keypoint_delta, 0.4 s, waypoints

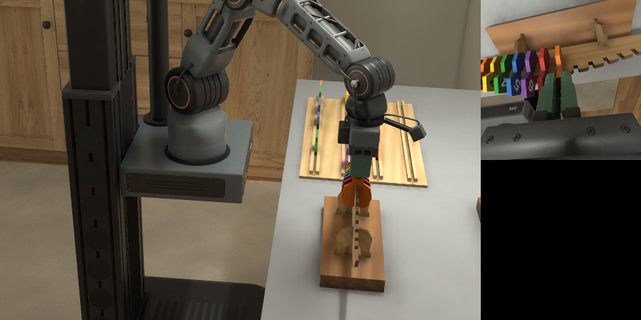R 248 708 1347, 0 100 0, -12 0 -99, 6. Base. Camera 888, 1 46 89, 100 -2 0

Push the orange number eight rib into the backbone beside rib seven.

R500500500502500515498500485
